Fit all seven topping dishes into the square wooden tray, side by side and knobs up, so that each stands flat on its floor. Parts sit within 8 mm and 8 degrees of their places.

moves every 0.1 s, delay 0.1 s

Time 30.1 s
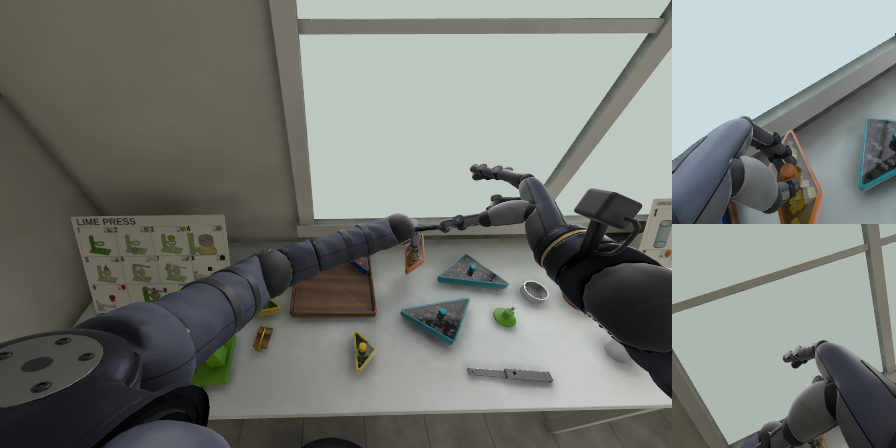C544 R552561331440545566559469575096t515488623i524605624m506606625r490540567l479539560e623591242 L561644381534594501487506401012t515469624i524442626m507441625r490457556l478458551e466601323

L474477503500482500500e488498504
L473479504500481500500e490497504
L474480504500481500500
L474482504500481500500
L474485504500481500500
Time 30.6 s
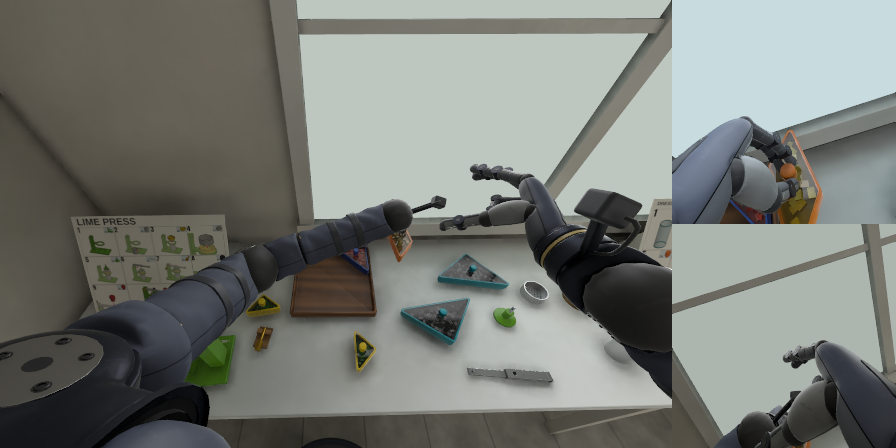C544 R553561331440545566559469575096t515488623i524605624m506606625r490540567l479539560e624591242 L547631384533594513522506403012t515469624i524442626m507441625r489457556l478458551e461600324

L474492504500482501500
L474497504500482501500
L474499504500481500500
L474500504500481500500e498500500
L474500504499482500500
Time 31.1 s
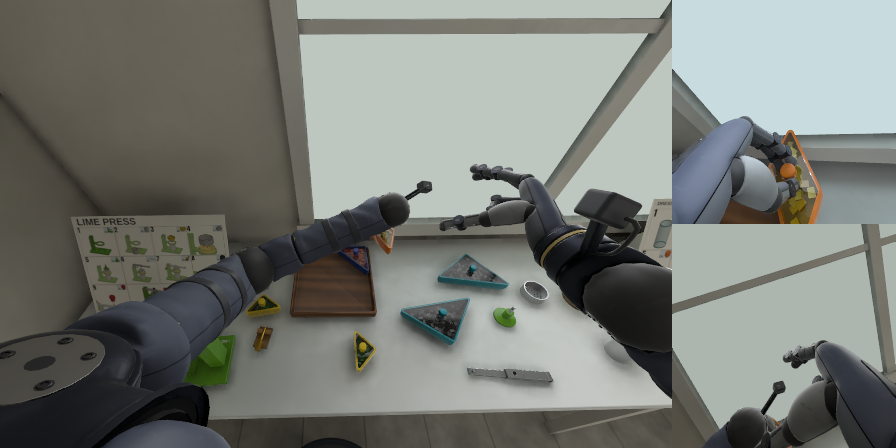C544 R553561331440545566559469575096t515488623i524605624m506606625r490540567l479539560e624591242 L532628386526594523555505416012t515469624i524442626m507441625r489457556l478458551e459601323

L474499504499482501500
L474500504500481501500
L475501504500481500500
L475503504500482500500
L475507504500482501500
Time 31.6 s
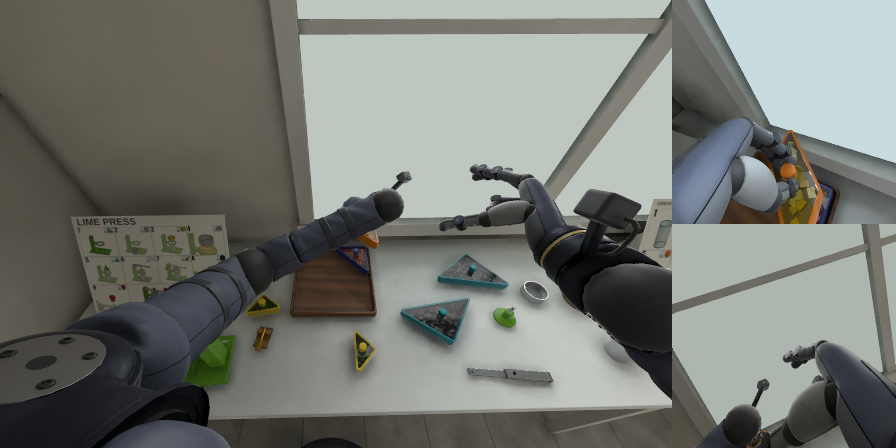C544 R553561331440545566559469575096t515488623i524605624m506606625r490540567l479539560e624591242 L517629389517594530580505441012t515468624i524442626m507441625r489457556l478458551e459602323

L474513504500481500500t503483495i498511496m499507497
L474519505500481500500e500503498
L475523505500482500500
L475523504500482501500
L476523504500482501500
